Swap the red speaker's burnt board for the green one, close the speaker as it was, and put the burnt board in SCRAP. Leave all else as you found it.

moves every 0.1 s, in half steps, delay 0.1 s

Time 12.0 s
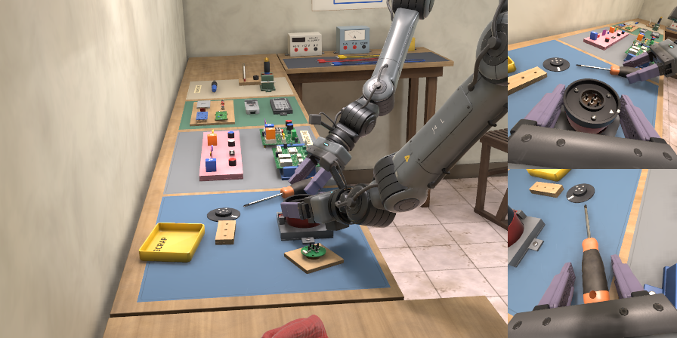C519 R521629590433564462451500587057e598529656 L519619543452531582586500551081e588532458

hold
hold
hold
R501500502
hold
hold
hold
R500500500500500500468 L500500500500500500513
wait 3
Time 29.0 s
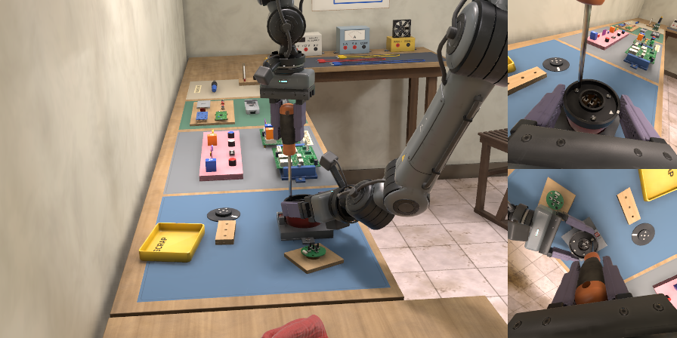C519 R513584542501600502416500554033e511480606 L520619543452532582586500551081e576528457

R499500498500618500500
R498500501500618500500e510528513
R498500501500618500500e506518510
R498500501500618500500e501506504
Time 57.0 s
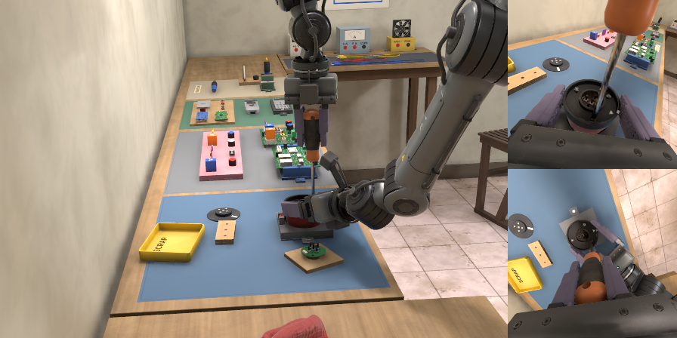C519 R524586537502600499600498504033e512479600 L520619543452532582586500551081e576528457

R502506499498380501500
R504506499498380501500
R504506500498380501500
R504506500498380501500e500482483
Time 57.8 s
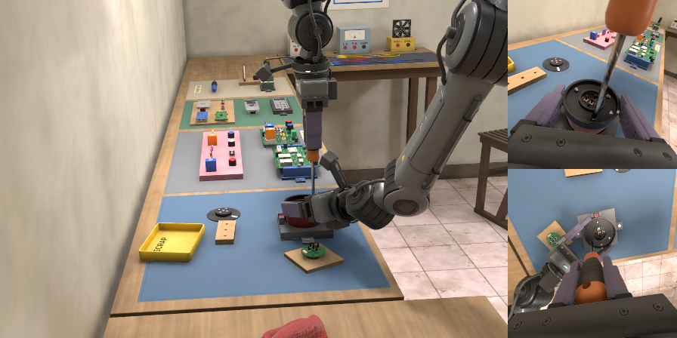C519 R524586536501600502463499593033e511471593 L520619543452532582586500551081e576528457

R503506501500380500500e501510504
R501506502499380498500e501502497
R501506502499380498500e500498496
R503506503500382500500e500500500
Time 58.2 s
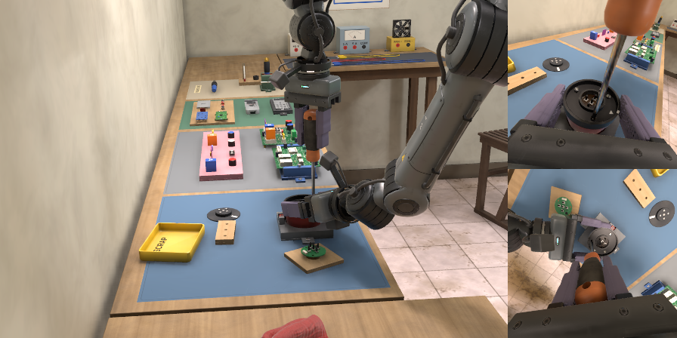C519 R524586536500600502408500540033e511471592 L520619543452532582586500551081e576528457

R503506503500380500500e500496496
R501506504500380500500e500500500
R501506502500380500500e500500500
R501506502500390500500e500494496
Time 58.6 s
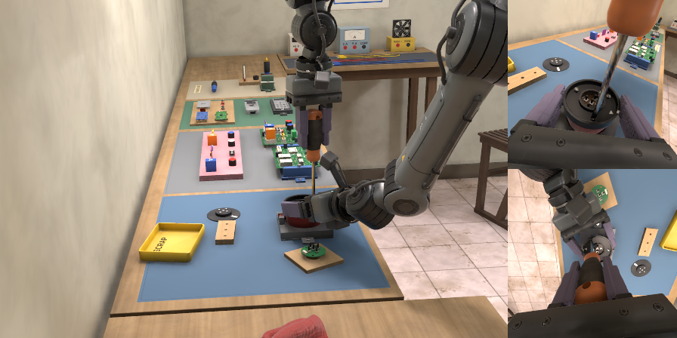C519 R525586537499600500417499444033e511470593 L520619543452532582586500551081e576528457

R501506502500430500500
hold
hold
hold
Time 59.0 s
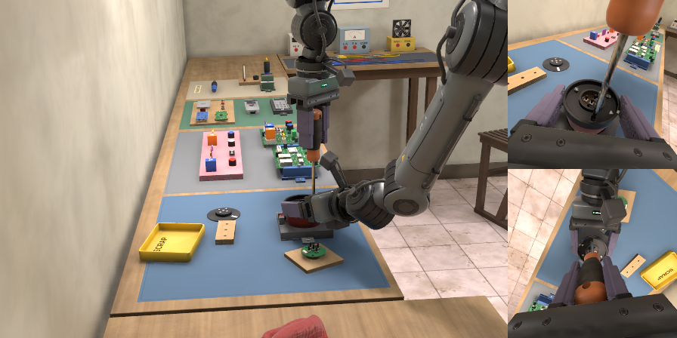C519 R525586537499600500430499429033e511469592 L520619543452532582586500551081e576528457

R503498501e500506504
R503490501500508500500e499516513
R500488500502548499500e501532523
R497494499502594499500
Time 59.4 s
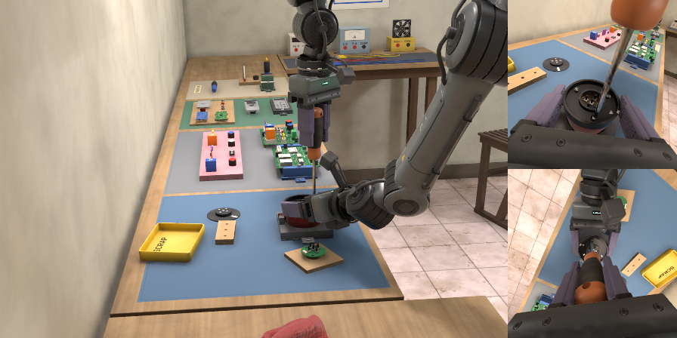C519 R525584537499600500420499440033e511472595 L520619543452532582586500551081e576528457

R500498500500614500500
R500500500501618502500
R499500498500618500500e506528510
R499500498500618500500
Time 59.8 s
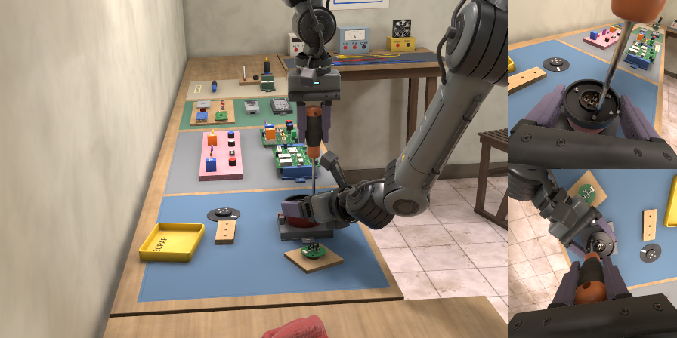C519 R525584537500600502403500524033e512481599 L520619543452532582586500551081e576528457

R500500500500618500500
R502500499500618500500e510530513
R500500500500618500500e504512505
R500500500502616499500e501504502
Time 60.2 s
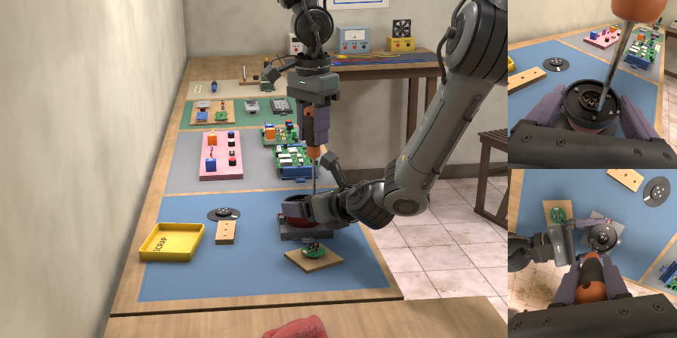C519 R525584537501600501458500591033e514486602 L520619543452532582586500551081e576528457

R498500501502618499500e499500503
R500500500500618500500e501506508
R500500500500618500500e501504508
R500500500500618500500e503508507
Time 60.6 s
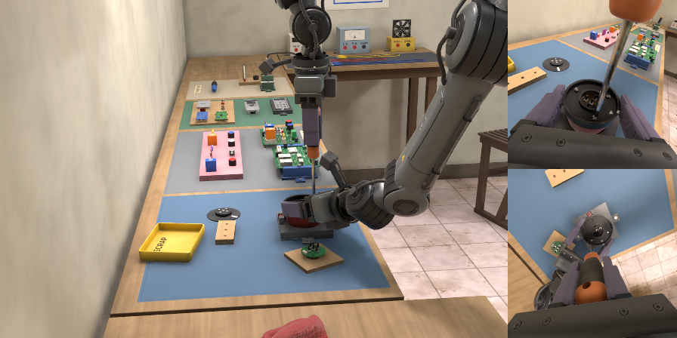C519 R525584537502600500544499590033e514487603 L520619543452532582586500551081e576528457

R498500501500618500500e500504506
R501500502502618499500e503508507
R500498500502620499500e505512507
R500500500500618500500e503510507
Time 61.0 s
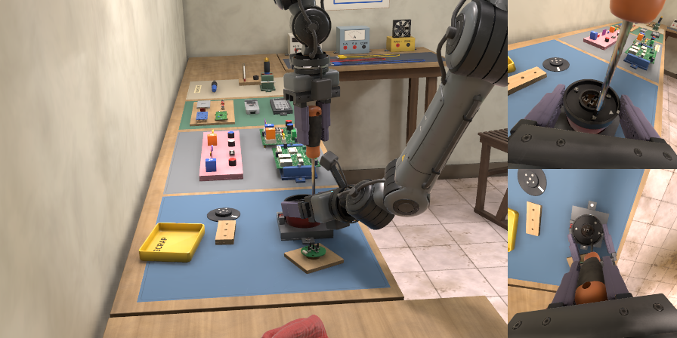C519 R525584537502600499598498521033e514489605 L520619543452532582586500551081e576528457

R498500501500618500500e502506506
R500498500500618500500e502506506
R500500500500618500500
R501502502500610500500e512526508
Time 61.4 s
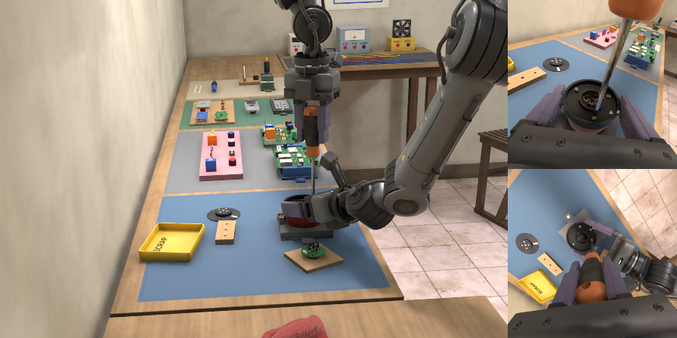C519 R524584537500600498578499437033e515492607 L520619543452532582586500551081e576528457

R501510502500568500500
R500516500500516500500
R499512498500454500500e501502497
R500508500500406500500
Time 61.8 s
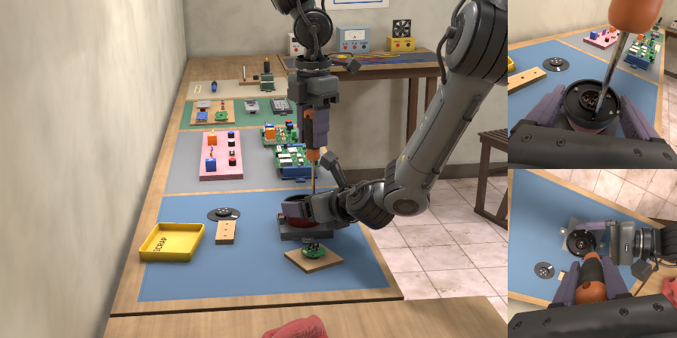C519 R524586537500600498568499426033e517494607 L520619543452532582586500551081e576528457

R502506499500386500500
R502506499498380501500
R502506499498380501500e486466482
R502506499498380501500
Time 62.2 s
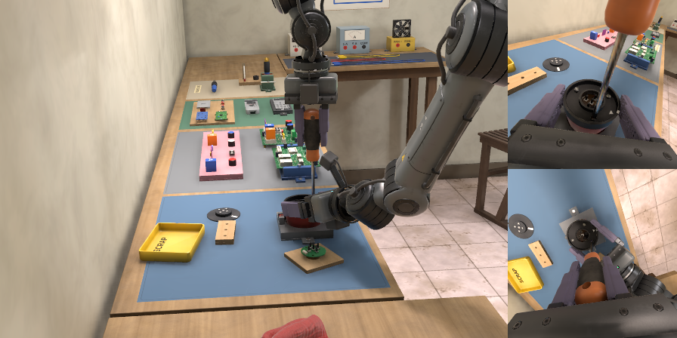C519 R524586537502600499600498504033e514487604 L520619543452532582586500551081e576528457

R502506499498378501500
R502506499498380501500e490460474
R502506499500380500500
R504506500500380500500
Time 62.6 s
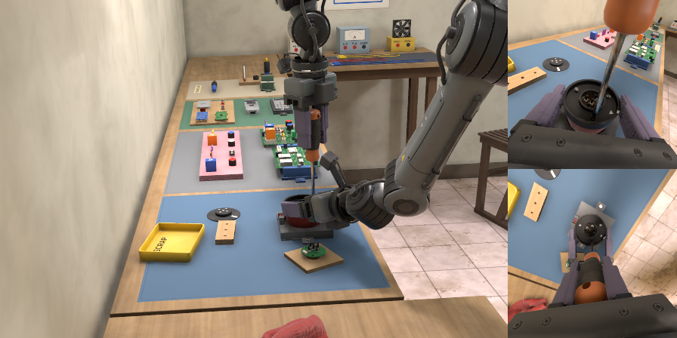C519 R524586536503600500559498581033e512478598 L520619543452532582586500551081e576528457

R503506501498380501500e497462469
R503506501498378501500
R503506501500380500500e500484485
R503506501500380500500e502504495
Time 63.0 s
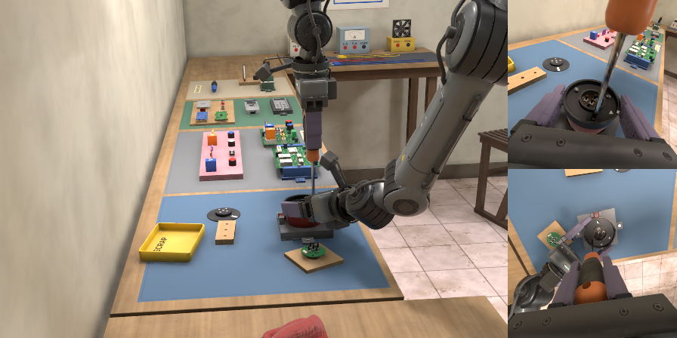C519 R524586536501600502475499597033e511472593 L520619543452532582586500551081e576528457

R503506503500378500500e502508499
R503506503500380500500e501504502
R501506504500380500500e500498496
R501506502499380498500e500498496
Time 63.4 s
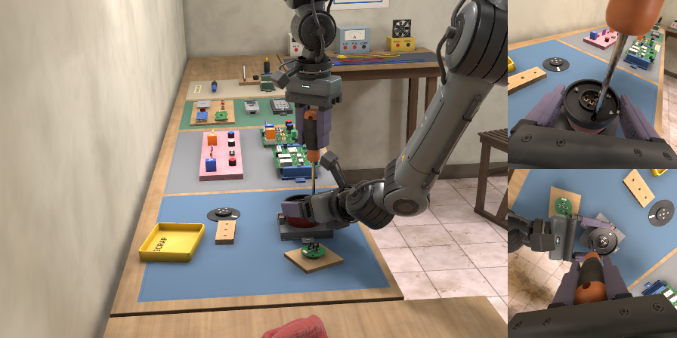C519 R525586536500600502405499530033e511471592 L520619543452532582586500551081e576528457

R501506502500380500500e500494496
R501506502500380500500e500500500
R501506502500380500500e499494498
R501504502500388500500e499498503
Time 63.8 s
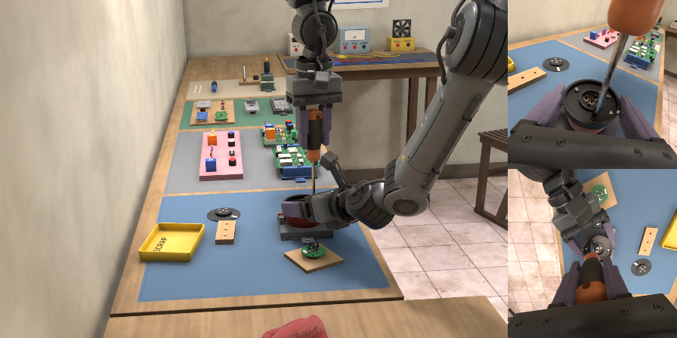C519 R525586537499600501411499454033e511470592 L520619543452532582586500551081e576528457

R501498502500428500500
R501490502500480500500
R500488500500544500500
R500494500500594500500
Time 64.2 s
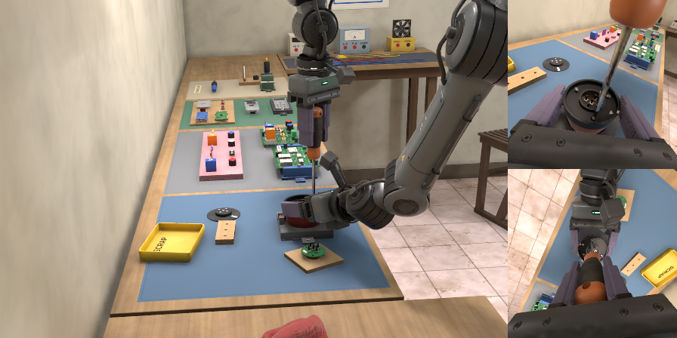C519 R525584537499600500420499441033e511470594 L520619543452532582586500551081e576528457

R500500500500614500500
R500500500500616500500
R500500500500618500500
R499500498500618500500e506526510
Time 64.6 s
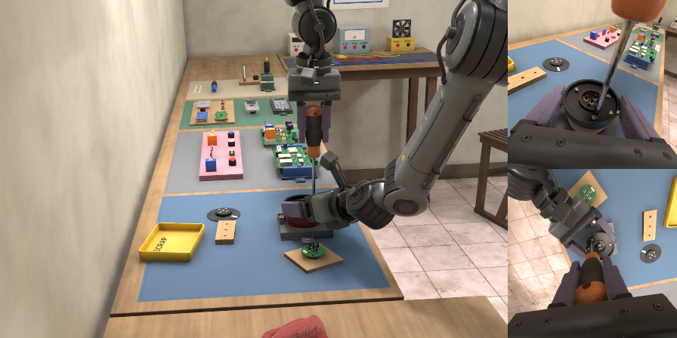C519 R525584537500600501403499524033e512479599 L520619543452532582586500551081e576528457

R500500500502618499500
R499498498500618500500
R500500500500618500500
R498500501500618500500e503514507
